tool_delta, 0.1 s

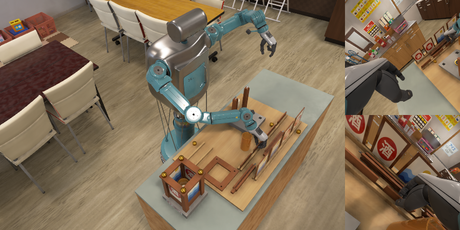R 380 1251 904, 0 100 0, 73 0 -68, 0, tips 15 39 124, 21 54 125, 4 54 126. L 483 947 1351, -1 100 0, -73 -1 68, 20, tips 15 -22 124, 15 -71 125, 6 -43 74. Base. Camera 2101, -7 73 68, 100 10 0

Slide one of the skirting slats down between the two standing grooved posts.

R500500500500500500499t501515495i499493497m501493497 Lt500500500i500500500m500500500
